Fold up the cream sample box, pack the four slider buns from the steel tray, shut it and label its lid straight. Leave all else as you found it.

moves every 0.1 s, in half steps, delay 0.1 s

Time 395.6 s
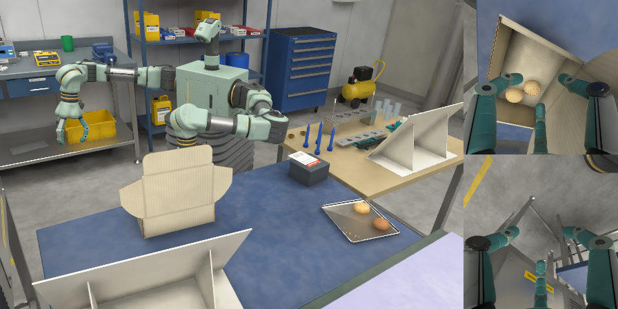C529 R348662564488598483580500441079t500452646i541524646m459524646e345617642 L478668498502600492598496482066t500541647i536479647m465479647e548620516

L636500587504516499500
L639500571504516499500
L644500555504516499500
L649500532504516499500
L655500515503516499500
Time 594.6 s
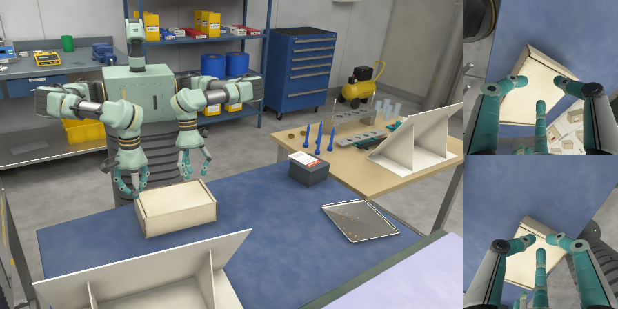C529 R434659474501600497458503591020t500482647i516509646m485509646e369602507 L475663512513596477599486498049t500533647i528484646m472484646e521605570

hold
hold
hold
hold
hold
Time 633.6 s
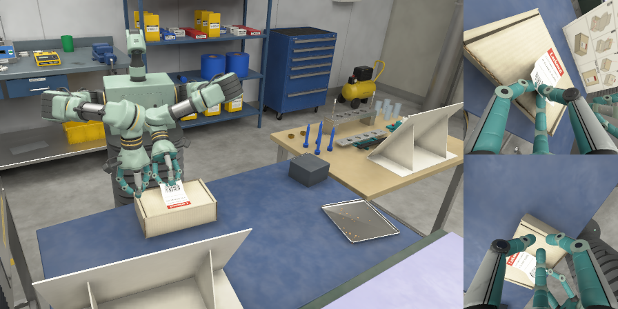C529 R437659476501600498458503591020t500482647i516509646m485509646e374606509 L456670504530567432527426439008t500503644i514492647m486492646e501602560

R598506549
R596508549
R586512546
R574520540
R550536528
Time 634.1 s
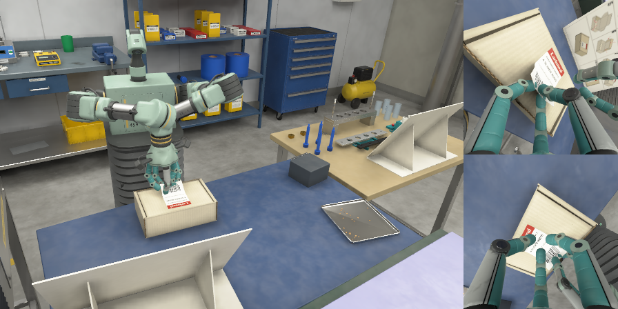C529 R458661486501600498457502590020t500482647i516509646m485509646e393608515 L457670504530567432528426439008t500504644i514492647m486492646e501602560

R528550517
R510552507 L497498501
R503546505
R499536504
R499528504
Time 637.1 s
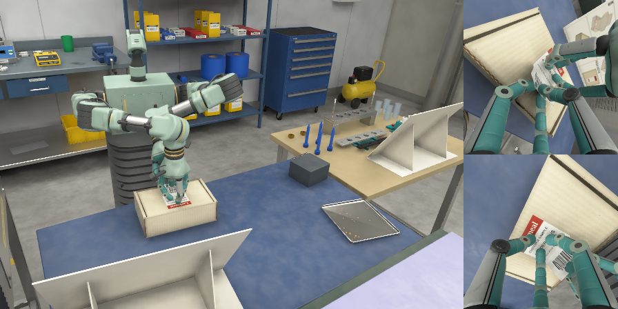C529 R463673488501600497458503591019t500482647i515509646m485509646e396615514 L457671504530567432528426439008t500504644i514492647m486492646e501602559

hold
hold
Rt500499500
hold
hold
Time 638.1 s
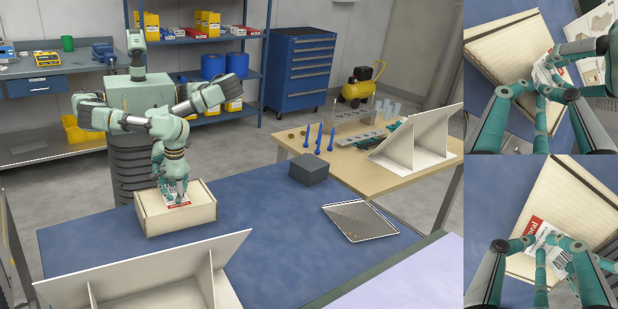C529 R463673488501600498458503591020t500482647i515509646m484509646e396615514 L457671504530567432528426439008t500504644i514492647m486492646e501602559

hold
hold
hold
hold
Rm498501501
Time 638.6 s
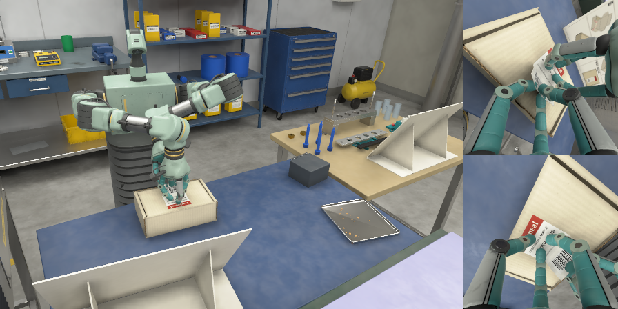C529 R463673488501600498458503591020t500482647i515509646m485509647e396615514 L457671504530567432528426439008t500504644i514492647m486492646e501602559

hold
hold
hold
Ri505500502
hold
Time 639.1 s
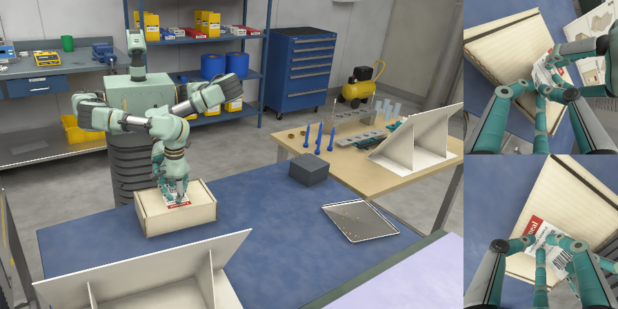C529 R463673488501600498458503591020t500482647i515509646m485509647e396615514 L457671504530567432528426439008t500504644i514492647m486492646e501602559

Lt500496498i500501500m501500500
Lt500499499i500501500m501500500
R497508501 Lt500501500i501500500m499500500
Rt500501500 Lt500503500i502499499m498500499
Lt500504500i503499500m496499500
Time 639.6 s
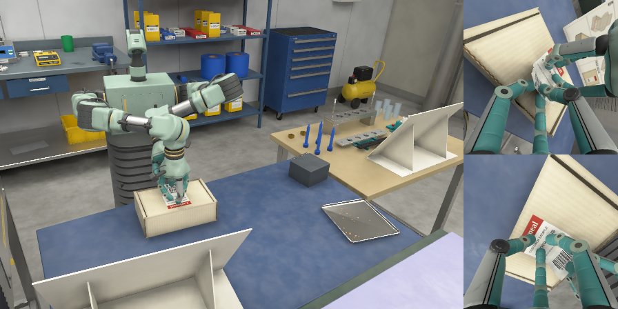C529 R463673488501600498458503591020t500482647i515509646m485509647e396615514 L457671504530567432528426439010t500505645i514491647m486491647e501602559

Rm497501501 Lt500508501i505498500m494497500
Ri505500503 Lt500514501i507497500m490495500
Lt500513502i504498500m489494500
Lt500509501i501499500m488495500
R497508501t500499500 Lm499500500
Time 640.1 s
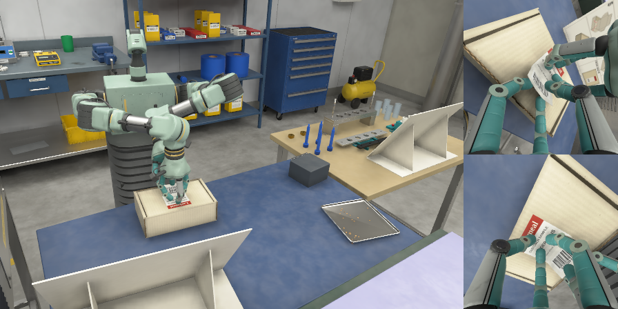C529 R463673488501600498458503591020t500483646i515508647m484509647e396615514 L457670504530567432528426439032t500520646i521488647m476486646e501602559

Ri506501502 L499498504t500502500m504503500
Rm498502501 L496494513m507504500
L490492526
Rm499502501 L485488535
Ri506501502 L484486539502500501500
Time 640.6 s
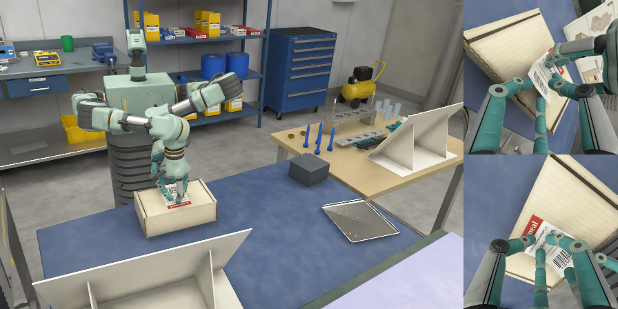C529 R463673488501600498458503591020t500482646i516509647m484509647e396615514 L456670507530567432528426439030t500523646i520488647m480488646e500601560

L481480540506500502500
L482472543511500504500
L483462547520500508500
L497456551526500510500
Ri505502502 L526458552529500513500
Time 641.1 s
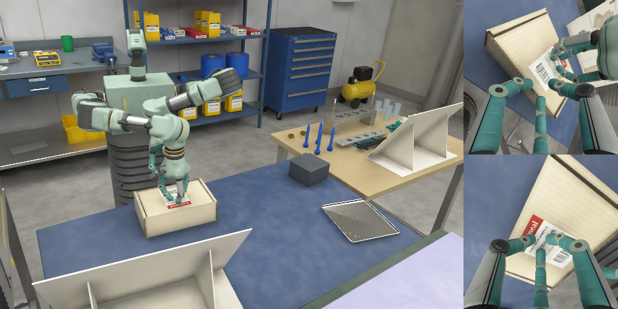C529 R463673488501600498458503590020t500482646i516509647m484509647e396615514 L452665515528572437529431434030t500523646i520488647m480489646e501597562

L557464553529500513500
L582470553529498513500
L595472553527498513500
L599474552527498513500
L599474552527500513500
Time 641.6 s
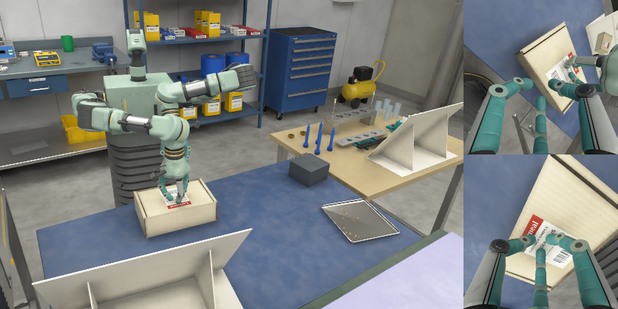C529 R463673488501600498458503591020t500482646i516509647m485509646e396615514 L465659526521586453536448422030t500523646i520488647m480489646e520597577

Rt500500501 L599474552529500513500
L588476546526500512500
L561482532518500508500
Rm498501501
hold
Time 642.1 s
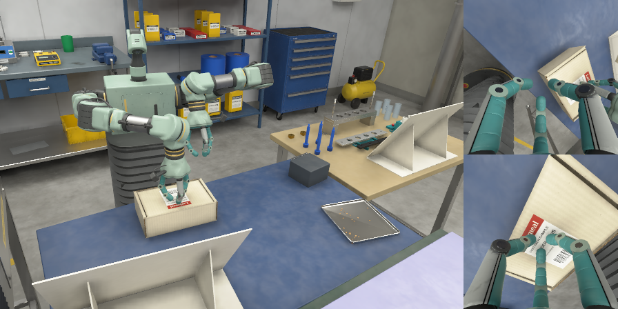C529 R463673488501600497458503591020t500483647i516509647m485510647e396615514 L482655535514593467539464415030t500523646i520488647m480489646e532599592

Ri504501502
hold
Rt500499500m498500501
hold
hold
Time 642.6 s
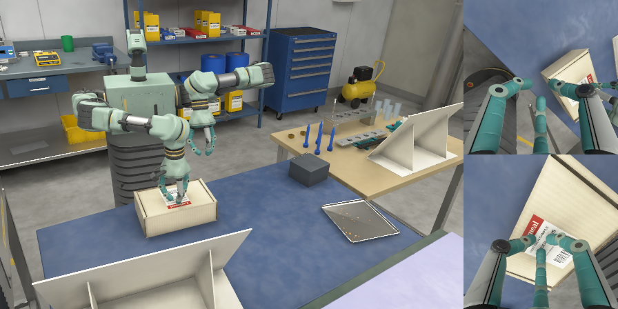C529 R463673488501600497458503590020t500482647i516509647m485509647e396615514 L483655536514594469539466414030t500523646i520488647m480489646e532599593

L496498499
Ri503501502
hold
hold
hold
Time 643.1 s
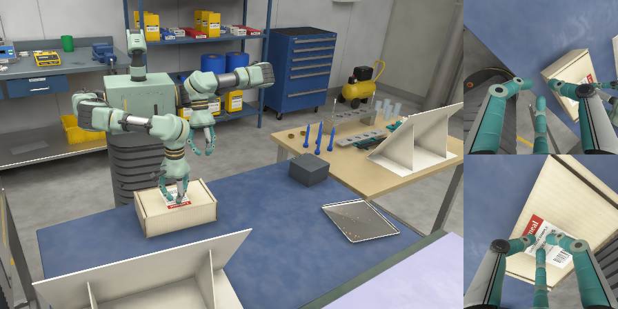C529 R463673488501600497458503590020t500482647i516509647m484509647e396615514 L483655535514594469539466414030t500523646i520488647m480489646e532599593

hold
hold
Ri503502502
hold
hold
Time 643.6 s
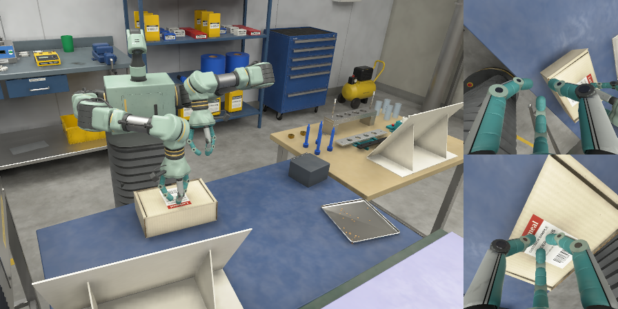C529 R463673488501600497458503590020t500482647i516509647m484509647e396615514 L483655535514594469539466414030t500523646i520488647m480489646e532599593

hold
hold
hold
hold
hold
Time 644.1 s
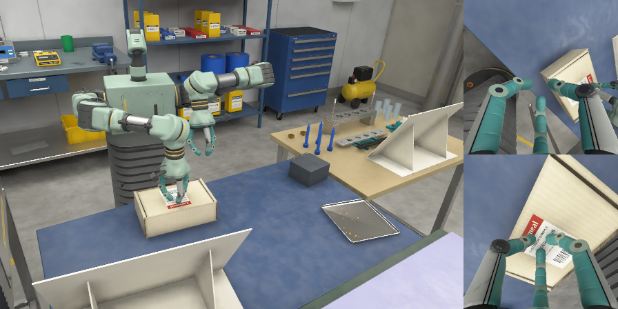C529 R463673488501600497457503590020t500482647i516509647m484509647e396615514 L483655535514594469539466414030t500523646i520488647m480489646e532599593

hold
hold
hold
Ri503502501
hold
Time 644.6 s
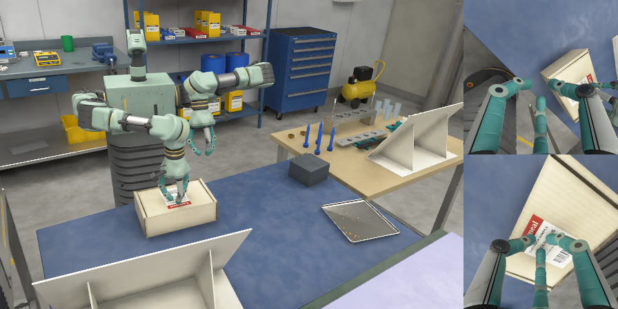C529 R463673488501600497457503590020t500482647i516509647m484509647e396615514 L483655535514594469539466414030t500523646i520488647m480489646e532599593

Ri502502501
hold
hold
hold
hold
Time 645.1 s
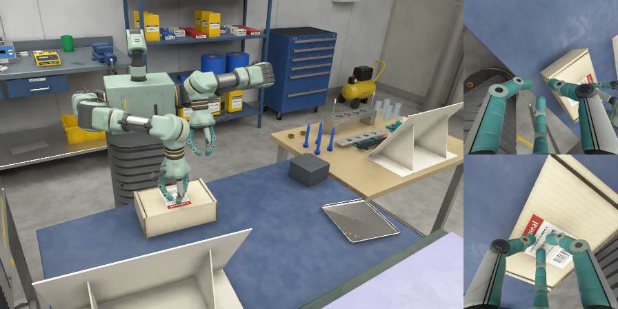C529 R463673488501600497458503590020t500482647i516509647m485509647e396615514 L483655535514594469539466414030t500523646i520488647m480489646e532599593

Rm498500501
hold
hold
hold
hold
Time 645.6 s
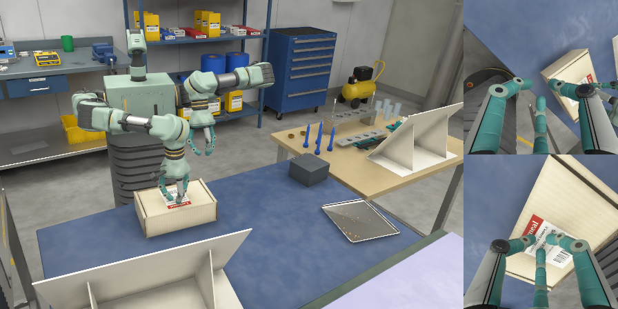C529 R463673488501600497458503590020t500482647i516509647m485509647e396615514 L483655535514594469539466414030t500523646i520488647m480489646e532599593

hold
hold
Ri501502502
hold
hold
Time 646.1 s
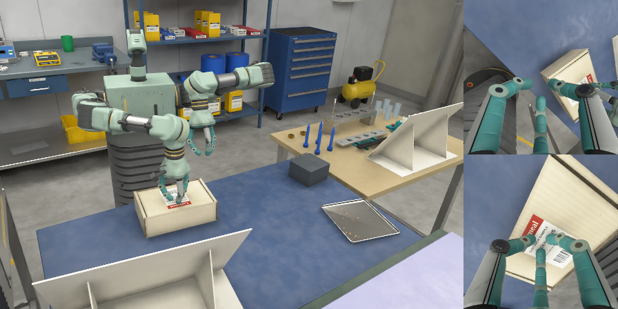C529 R463673488501600497457503590020t500482647i516509647m484509647e396615514 L483655535514594469539466414030t500523646i520488647m480489646e532599593

Ri501503501
Rm498500500
hold
hold
hold
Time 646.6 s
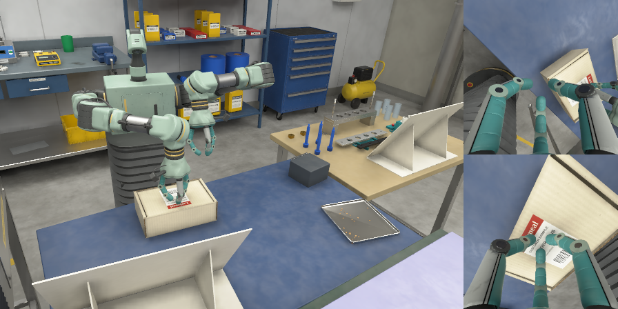C529 R463673488501600497457503590020t500482646i516509647m484509646e396615514 L483655535514594469539466414030t500523646i520488647m480489646e532599593

hold
hold
Rm499500501
hold
hold
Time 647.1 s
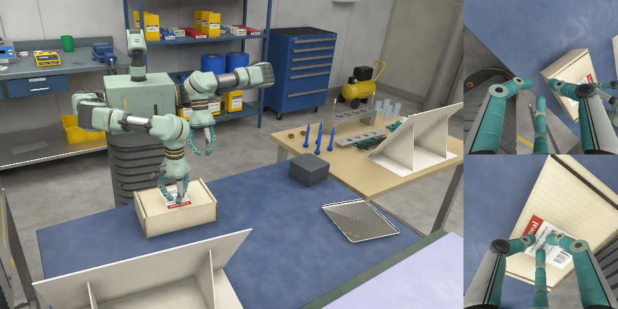C529 R463673488501600497457503590020t500482646i516509647m484509646e396615514 L483655535514594469539466414030t500523646i520488647m480489646e532599593

hold
R493488508m500500501
R490470518
R482464538
R472466556i500499500m501500500
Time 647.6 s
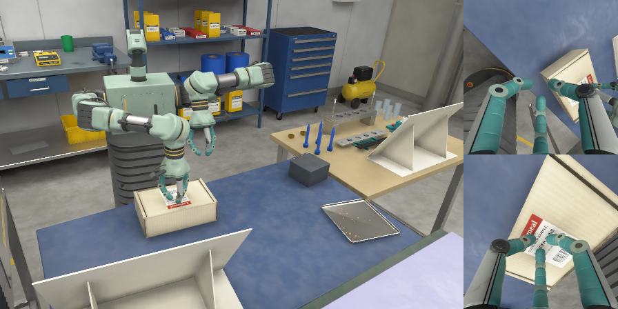C529 R463671489501600498458503590022t500482647i516511648m483509647e394613513 L483655535514594469539466414030t500523646i520488647m480489646e532599593

R467480567i499498499m501500499
R468494563501502498500
R477512545
R488526526
R495534511
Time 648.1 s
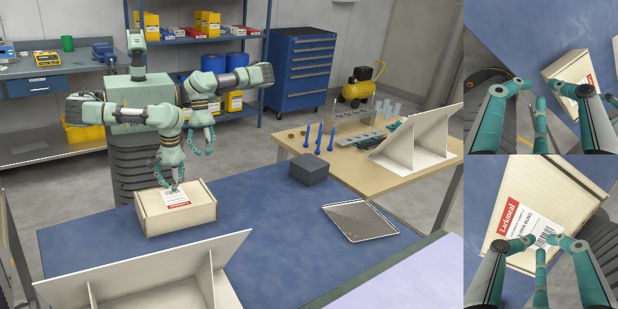C529 R458669500502600497458503591020t500482647i516510647m485509646e387612511 L483655535514594469539466414030t500523646i520488647m480489646e532599593

R496532505
R497520503 L497498501
hold
hold
hold
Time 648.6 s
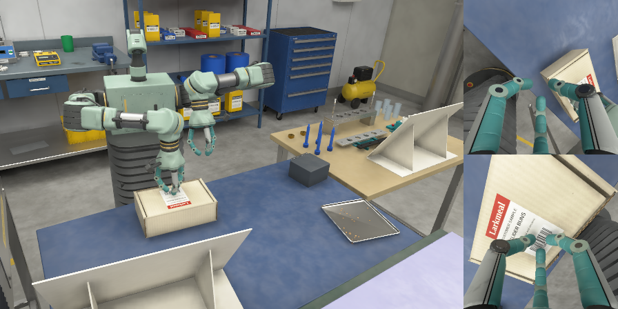C529 R458673501502600497458503591020t500482647i515509646m485509646e386614510 L483655535514594469539466414030t500523646i520488647m480489646e532599593

hold
Rt500501500
R495492503t500492500i508504500m492505500 Lt500508500i507497500m493496500
R495462503t500481499i518509500m484509500 L497494501t500517500i514492500m486492500
R484436497t500473499i528515499m478513500 L497490501t500521500i518490500m482489500
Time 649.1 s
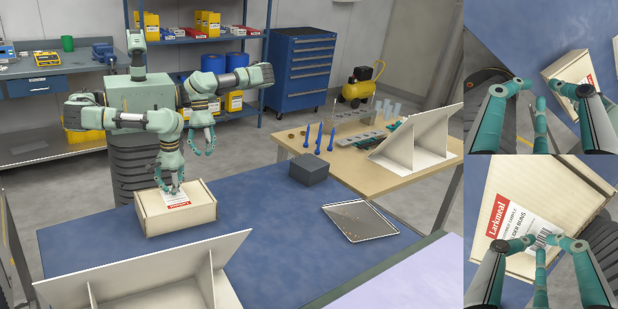C529 R458673501502600497458503591027t500478647i518511646m482511646e386613510 L483655535514594469539466414036t500527646i523487647m478487646e532599593

R462426488t500478499i519511500m482510500 L497486501
R436434478t500489500i510506500 L495486503m492495500
R413448469t500498501i501502500e426476489 L496486501
R401456463e416484486 L496486501
R395460461 L498486499
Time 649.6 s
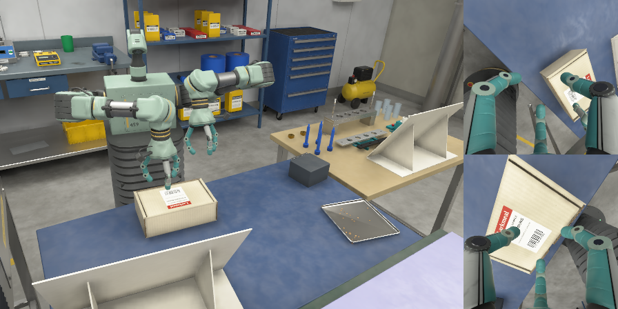C529 R450662498502600497458503591075t500454646i540523646m461522646e379606510 L483653535514594469539466414073t500545646i538478647m462478646e532599593

R394460463 L497486501
R394460463i500499500 L497488501
R396462463 L497488503
R396462463 L497488503
R410466468 L499488502
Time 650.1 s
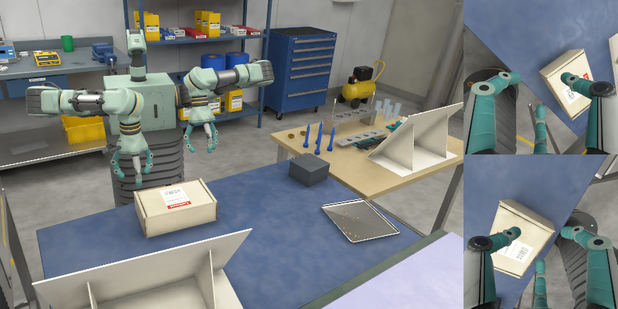C529 R427654489502600498458503591074t500455647i539522646m461522646e356602509 L483651535514594469539466414073t500545646i538478647m462478646e532597594

R439476479 L499492502
hold
R490494499499500502500
hold
hold
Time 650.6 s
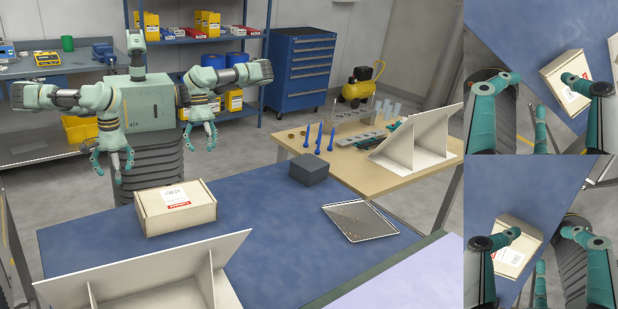C529 R418650486502600498458503591074t500455647i539522646m461522646e351600510 L483650535514594469539466414073t500545646i538478647m462478646e531597594

hold
hold
hold
L499496504
hold
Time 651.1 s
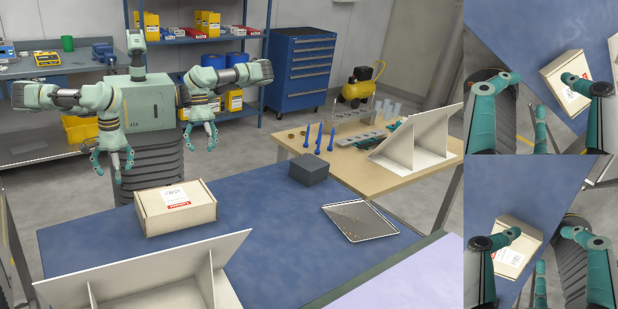C529 R418650486501600498458503591074t500455647i539522646m461522646e351600510 L483650535514594469539466414073t500545646i538478647m462478646e531597594

hold
hold
hold
hold
hold
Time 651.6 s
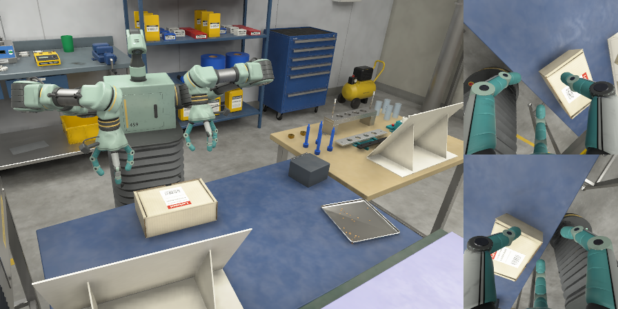C529 R418650486501600498458503591074t500455647i539522646m461522646e351600510 L483650535514594469539466414073t500545646i538478647m462478646e532597594

hold
hold
hold
hold
hold
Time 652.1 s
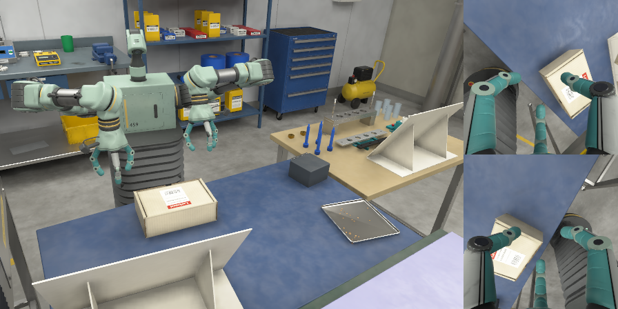C529 R418650486501600498458503591074t500455647i539522646m461522646e351600510 L483650535514594469539466414073t500545646i538478647m462478646e532597594

hold
hold
hold
hold
hold
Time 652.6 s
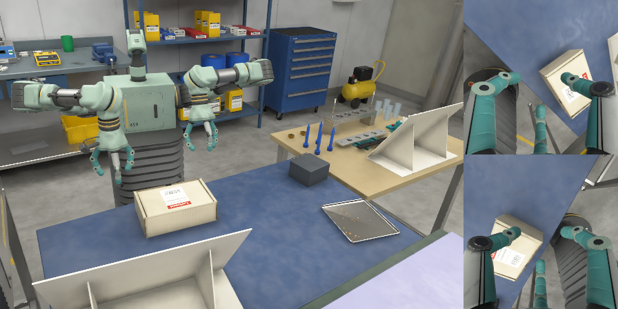C529 R418650486501600498458503591074t500455647i539522646m461522646e351600510 L483650535514594469539466414073t500545646i538478647m462478646e532597594

hold
hold
hold
hold
hold
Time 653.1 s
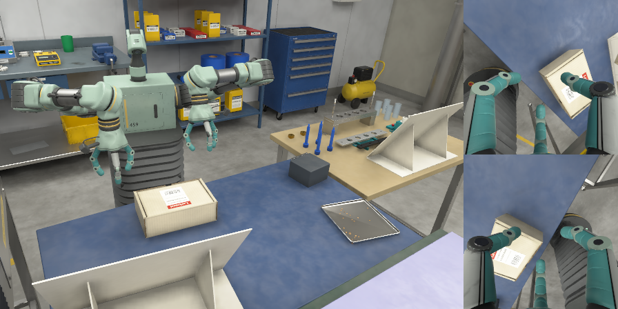C529 R418650486501600498458503591074t500455647i539522646m461522646e351600510 L483650535514594469539466414073t500545646i538478647m462478646e532597594

hold
hold
hold
hold
hold
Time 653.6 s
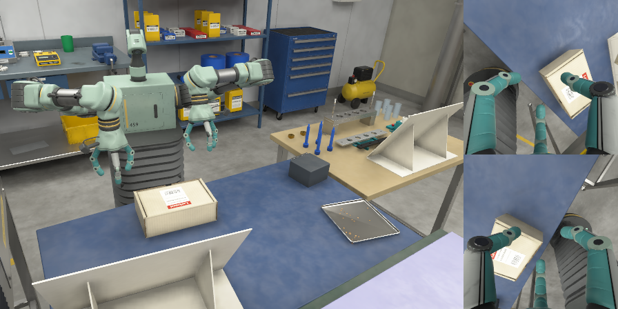C529 R418650486501600498458503591074t500455647i539522646m461522646e351600510 L483650535514594469539466414073t500545646i538478647m462478646e532597594

hold
hold
hold
hold
hold
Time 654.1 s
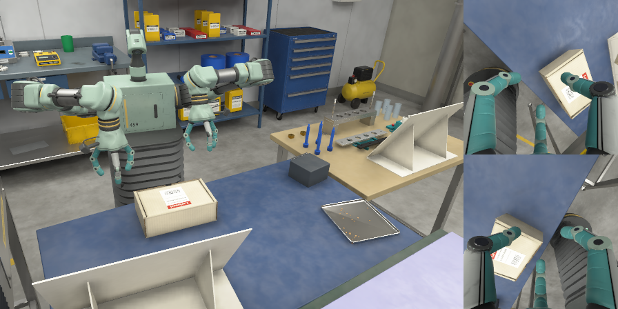C529 R418650486501600498458503591074t500455647i539522646m461522646e351600510 L483650535514594469539466414073t500545646i538478647m462478646e532597594

hold
hold
hold
hold
hold
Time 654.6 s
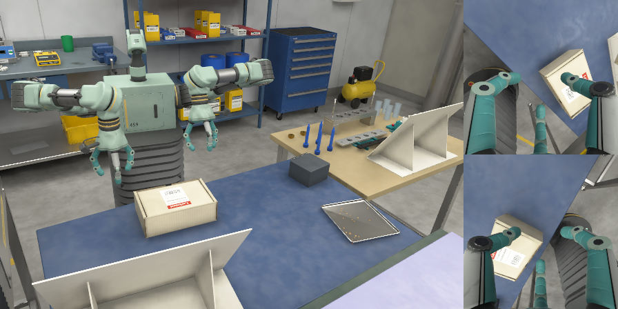C529 R418650486501600498458503591074t500455647i539522646m461522646e351600510 L483650535514594469539466414073t500545646i538478647m462478646e532597594

hold
hold
hold
hold
hold
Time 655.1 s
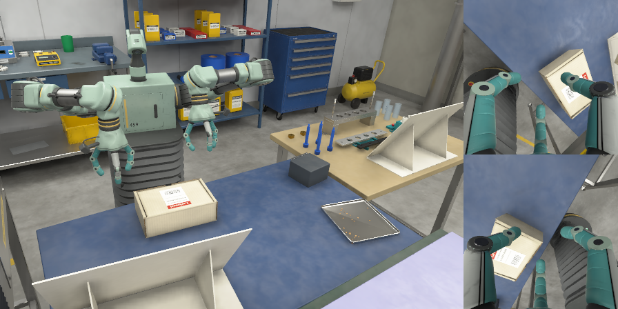C529 R418650486501600498458503591074t500455647i539522646m461522646e351600510 L483650535514594469539466414073t500545646i538478647m462478646e532597594

hold
hold
hold
hold
hold
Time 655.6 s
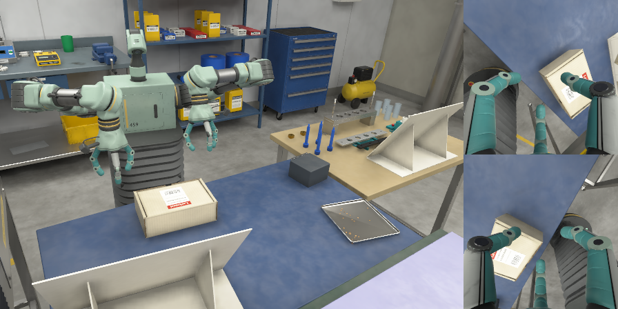C529 R418650486501600498458503591074t500455647i539522646m461522646e351600510 L483650535514594469539466414073t500545646i538478647m462478646e532597594

hold
hold
hold
hold
